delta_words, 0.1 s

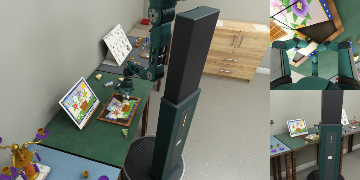R -62 918 1099, -19 98 10, -9 -12 99, 33, tips 0 -31 137, 12 7 131, -26 15 138. Base. Camera 952, 1 62 79, 100 -2 0

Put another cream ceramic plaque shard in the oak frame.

R down 7 near 1 tipaway 0 close 15t500510494i500500500m514490492 B500500500
